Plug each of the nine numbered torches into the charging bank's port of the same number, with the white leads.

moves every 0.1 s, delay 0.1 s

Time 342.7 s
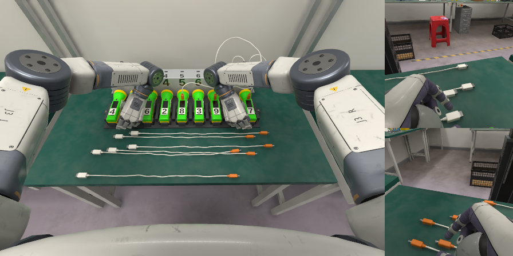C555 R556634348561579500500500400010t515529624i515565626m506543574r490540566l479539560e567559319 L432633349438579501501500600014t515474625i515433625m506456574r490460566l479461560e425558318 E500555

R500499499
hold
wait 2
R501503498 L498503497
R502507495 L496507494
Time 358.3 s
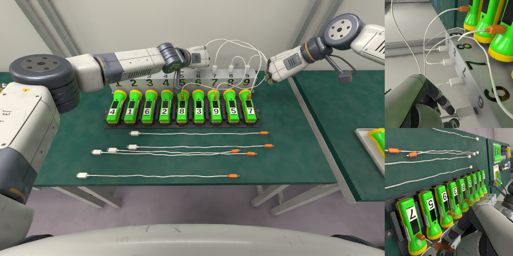C555 R571601370501583556409524467003t516532625i517553626m506545563r490543556l478542551e627546282 L509611411501559581400506497000t515462623i516443625m506456573r490460565l479461559e428560319 E500555

Lm500500502l500500501
L500501500t499498499i500502499m500500501r500500502
L499503500t501488496i502512495m500500497r500499498l500499498
L498505500t502482493i503518492r500500497l501500497
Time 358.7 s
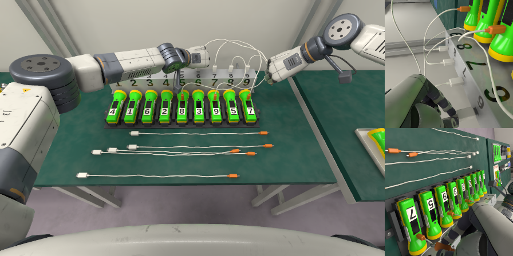C555 R571601370501583556409524467003t516532625i517553626m506545563r490543556l478542551e627546282 L509612412501559581400506497000t515461624i516445625m506456574r490460566l478461559e428560319 E500555

L498506499i503518493m500500497l501499497
L498508498m500500497r500500497l501499498
Lm500500497r500500497l501499498
L499508500499500500500t502484494m500500497l500500498
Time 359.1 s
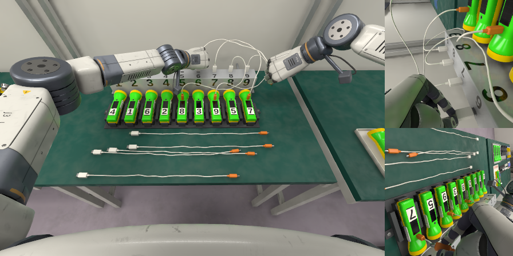C555 R571601370501582557409524467003t516532625i517553626m506545563r490543556l478542551e627546283 L509612411501558581400506497000t515460623i516446625m506456570r490460562l479460556e427561319 E500555

Lm500500497r500500497l500500498
L499507501m500500497l500500498
Lm500500497r500499497l500499498
Lm500500497l500499498
L498508501r500499498l500499498
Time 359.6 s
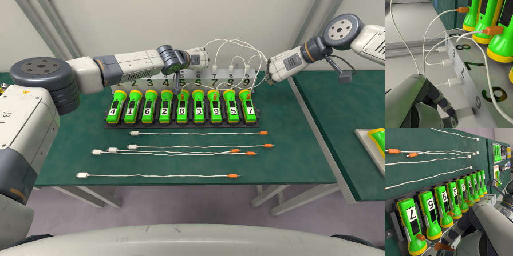C555 R571601370501582557409524467003t516532625i517553626m506545563r490543556l478542551e627546283 L509612411502558581400507497000t515460624i516445625m506456565r490460558l478459553e427562319 E500555

L498510501m500499498r500499499
L497513501r500499499
L497516501r500499499
L497517501r500499499
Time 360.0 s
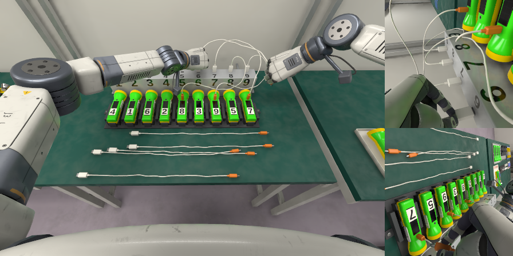C555 R571601370501582557409524467002t516532625i517553626m506545563r490543556l478542551e627546283 L508613412502558581400507497000t515460624i516445625m506455563r490458557l478458551e427562319 E500555

Lr500498499
hold
hold
R496502503 L498508501499500501500i503517493
R492502503 L499504501500500500500t502491497i502511496m500500502r500501502l500501501
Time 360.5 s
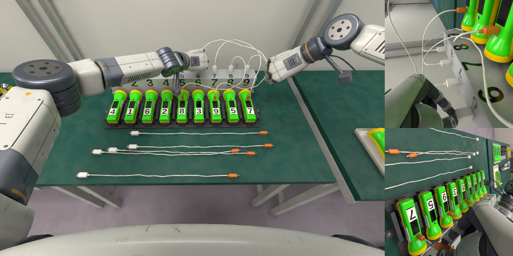C555 R571601370501582557409524467002t516532625i517553626m506545563r490543556l478542551e627546283 L508614412502558582400507498000t515459624i516445625m506455563r490457556l478458551e427563319 E500555

R484503504500500501500 L500501501t501502500i500499499m500502507r500501504l500501503
R477502504501501501500 L500500499t500510501i499491500m500501507r500504507l501503506
R468502504501501501500 L500498495t500512501i499490500m500501504r500502508l501502507
R461502504501501501500 L500494490t500512501i499490500m500500502
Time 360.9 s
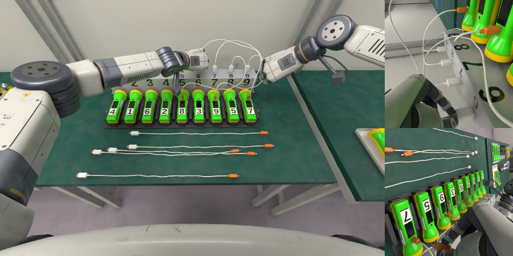C555 R566601371501582557409524467002t516532625i517553626m506545563r490543556l478542551e626546285 L508613411502557582400507498000t515461624i516443625m506457569r490458560l478460554e426563318 E500555

R456503503501501502500e484495519 L497486480t500506500i499496500m500500502
R453503504502502502500 L492481472499501501500t500501500r500500502
R453503504502502502500 L478481466496504505500i500501500m500500502
R453503504502501502500 L464484467493507508500m500500502
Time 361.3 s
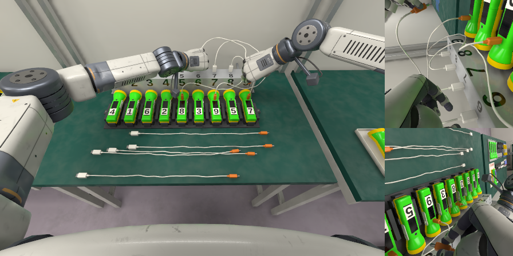C555 R552602372500582558408522469002t516532625i517553626m506545563r490543556l478542551e620545291 L508610405502558582400507498012t515472624i515434625m506456571r490460565l479461559e419566315 E500555

R454503504502501502500 L453490469490509510500t500499500m500500502
R453503504502501502500e475494521 L449494471489509511500m500500502
R453503504502501502500 L447494472489509511500
R454503504502502501500 L447494472489510511500
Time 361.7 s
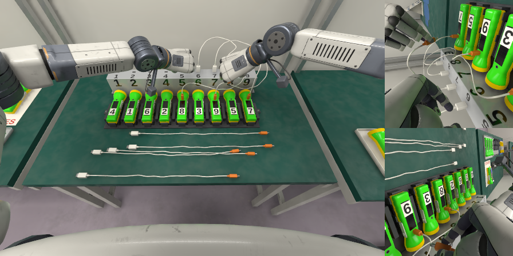C555 R534603374500580560407521471002t516532625i517553626m506545563r490543556l478542551e611544300 L494605393503565576400496507011t515471624i515435625m506457573r490460566l479461559e404548311 E500555

R453503504502502501500 L447494472489510510500
R453503504502501502500 L448494472490509509500e468496475
R454503504502501502500 L448495472492507508500e469494473
R455503504502502502500 L449494473494506507500t500501500e470494471
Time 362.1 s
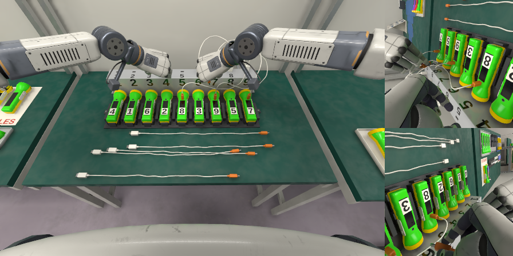C555 R513604376499579562406520474002t516532625i517554626m506545563r490543556l478542551e600542308 L471603380501576565404483522010t515471624i515435625m506457574r490460566l479461559e390545301 E500555

R454504503502502502500 L448495472495504505500e469498467
R453506502503502503500e464498514 L447495472i500499500e469501463
R453508502504503504500e463498512 L447495472498501501500e468503459
R454508502504504504500t503517495e463500511 L448495472t500501500e472503457
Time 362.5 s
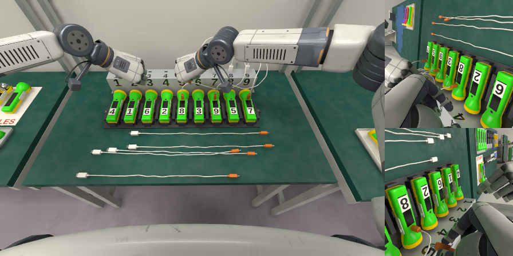C555 R498606378499577563405518476002t516532625i517554626m506545563r490543556l478542551e586542315 L454601371500579561407478528011t515472624i515435625m506457574r490460566l479461559e377544288 E500555

R455510501505504505500t503518494i501489496e464505509 L449496471e474504456
R455512500505505505500t503515496i501492497 L448495472t500501500i499499500e476505453
R455514500506506506500t502517495i501490497 L448496472e479505452
R455514500506506507500t502519494i502488496 L449496472i500499500
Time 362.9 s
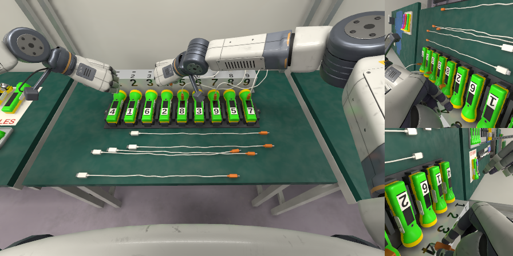C555 R478610379498573568402513483002t517532625i516554626m506545563r490543556l478542551e571543319 L431599358500580560407478529012t515473624i515434625m506457574r490460566l479461559e367546271 E500555

R456515500507506507500t502521493i503486495 L453497474t500501500
R460516500507506506500t502521493i503483494 L461496479
R468521502506506506500t501521492i503479491 L473497485
R477525505506506506500i503477490 L482498491
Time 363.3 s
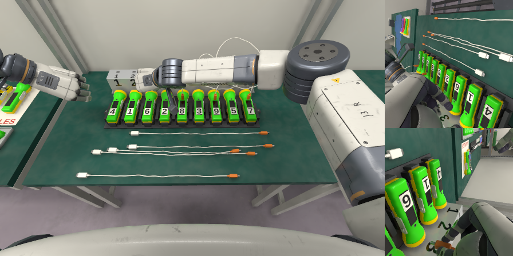C555 R461615379498567574401506492000t517535625i517556627m506545563r490543556l478542551e559557320 L413597349500580560407478529013t515473624i515433625m506456574r490460566l479461559e361548255 E500555

R488527506505505505500 L492500496
R496525506504503503500t504521493i500478491
R500519505503502502500t505518494i503481493 L500500500
R500513503502501502500t503513496i502487496
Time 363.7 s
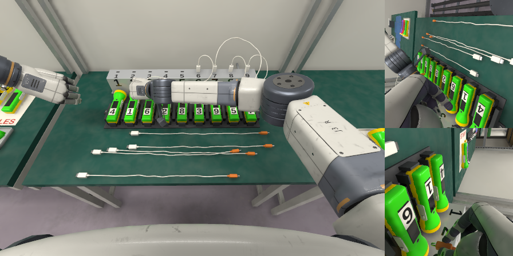C555 R455625381499562578400500499000t515535625i516556626m507545563r490543556l478542551e553572317 L408597346500580560407478529014t514474624i515433625m506456574r490460566l479461559e361548251 E500555

Rt501511497i501488496
R500502500i499487496
hold
Ri502487496
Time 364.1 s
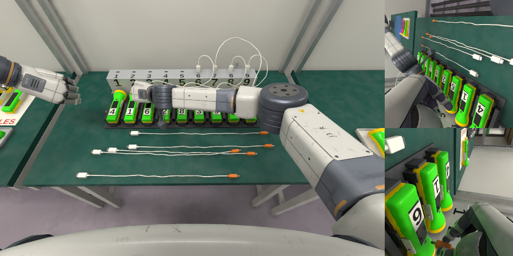C555 R454628382499561579400498500001t517535625i516557627m507545563r490543556l478542551e553576316 L408597346500580560407478529014t514474624i515433625m506456574r490460566l479461559e361548251 E500555

hold
hold
hold
Rt501514496i502491497
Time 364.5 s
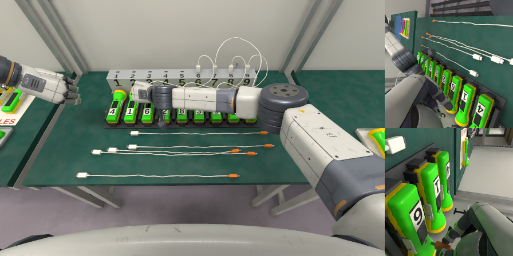C555 R455628382499561579400498500002t517533626i516554626m507545563r490543556l478542551e553576316 L408597346500580560407478529014t514474624i515433625m506456574r490460566l479461559e361548251 E500555

hold
R500500500501500499500
R499501500502500498500
R498502498503500496500
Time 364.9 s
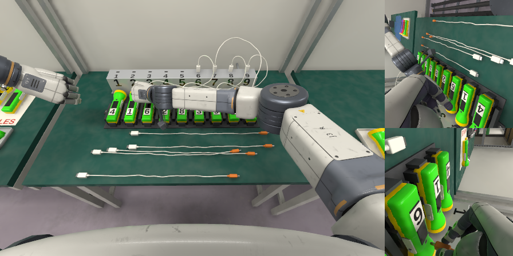C555 R455628382499561580400499500002t517533626i517554626m507545563r490543556l478542551e553576316 L408597346500580560407478529014t514474624i515433625m506456574r490460566l479461559e361548251 E500555

R498504498503501495500
R499505498502501496500
R500507499
R501506500
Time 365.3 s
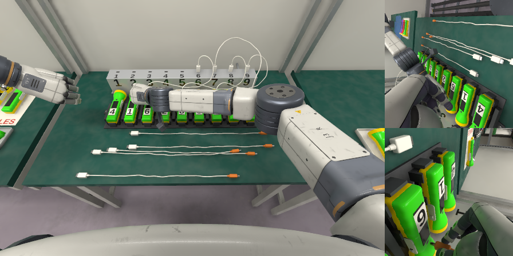C555 R454629381503558582400504500002t517533626i517554626m507545563r490543556l478542551e551577315 L408597346500580560407478529014t514474624i515433625m506456574r490460566l479461559e361548251 E500555

R501505501499500501500
R501503502
R502503502499500501500
R502502501499500501500t500516495i501489496
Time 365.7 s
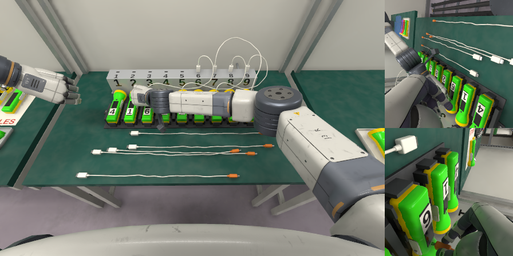C555 R454631382502558581400504500002t517533626i517554626m507545563r490543556l478542551e550578315 L408597346500580560407478529014t514474624i515433625m506456574r490460566l479461559e361548251 E500555

R501503501t500518494i501487495
Rt501520493i502485494
R501502501t502522492i503483494
Rt502523492i503482493
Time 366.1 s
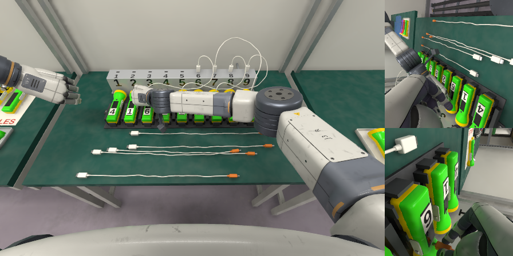C555 R454632382502559581400503500002t516533625i516554626m507545563r490543556l478542551e551578315 L408597346500580560407478529014t514474624i515433625m506456574r490460566l479461559e361548251 E500555

Rt502524491i503481492
hold
Ri502481492
hold
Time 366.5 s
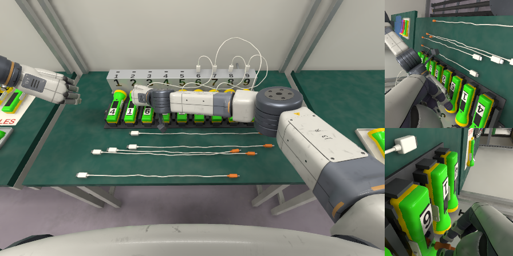C555 R454632382502559581400502500001t516533625i520553626m507545563r490543556l478542551e551578315 L408597346500580560407478529014t514474624i515433625m506456574r490460566l479461559e361548251 E500555

R502503501500500499500
R502502501500500499500t505523492i502485494
R501502501t505521493i502488495
R501503502499500500500t505522492i503485494
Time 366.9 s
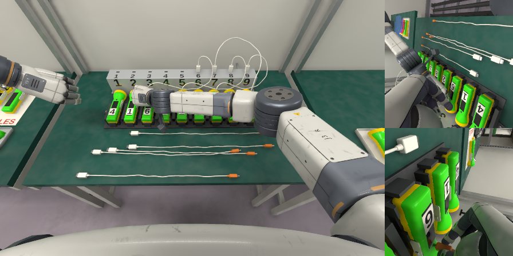C555 R454632382502559581400503500002t515532625i516553626m507545563r490543556l478542551e551578315 L408597346500580560407478529014t514474624i515433625m506456574r490460566l479461559e361548251 E500555

Rt504522492i503480492
Ri504478491
hold
Rt504520493
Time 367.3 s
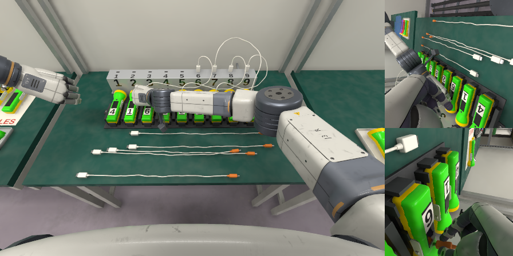C555 R455632382502559581400503500000t516536624i522556627m507545563r490543556l478542551e551578315 L408597346500580560407478529014t514474624i515433625m506456574r490460566l479461559e360548251 E500555

hold
hold
hold
R500501501t507521492i504479492
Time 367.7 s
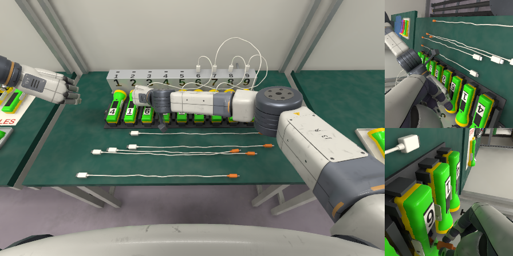C555 R455632382502559581400503500000t514535624i516556627m507545563r490543556l478542551e551578315 L408597346500580560407478529014t514474624i515433625m506456574r490460566l479461559e361548251 E500555

R500500500t505516495i503484495
Rt502505499i501494499
R500499501t500499500i500501500
R500499501t499497500i499503500
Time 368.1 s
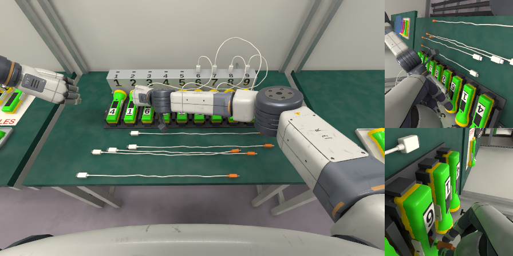C555 R455632382502559580400503500002t514535625i516557627m507545563r490543556l478542551e551578315 L408597346500580560407478529014t514474624i515433625m506456574r490460566l479461559e360548251 E500555

R500497501t500495499i499505499
R500491502t500493499i499509498m500498503r500498503l501499504
R501486503t501506500i500499500m500499511r500497510l501498509
R501486504t501505500i501493499l501498508
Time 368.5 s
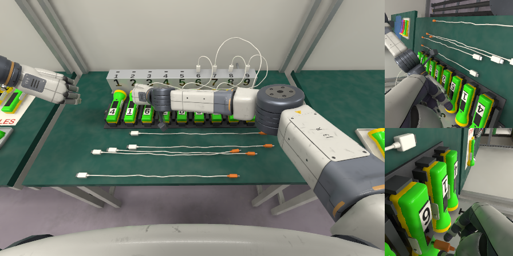C555 R455630383502559580400503500010t514529624i515563626m507544565r490542557l478541553e551577315 L408597346500580560407478529014t514474624i515433625m506456574r490460566l479461559e361548251 E500555

R501490503i501493499
R501494502t500505500i501491499
hold
Rt500504500i501495500
